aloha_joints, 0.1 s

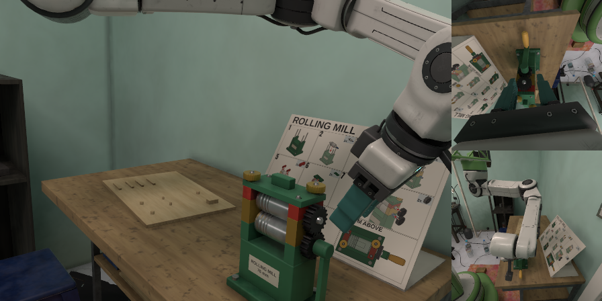R joints 64 94 112 81 -98 -100 161, 292 -441 207, 41 32 -85, -79 59 -16, 42. Torso joints 501. Base. Camera -203 -350 393, 96 17 -23, 18 -98 4
[1.113, 1.636, 1.953, 1.422, -1.704, -1.753, 2.811, 0.44, 0.501, 0.000, 0.000, 0.000]

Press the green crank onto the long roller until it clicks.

[0.956, 1.714, 1.865, 1.682, -1.728, -1.644, 2.716, 0.87, 0.499, 0.000, 0.000, 0.000]
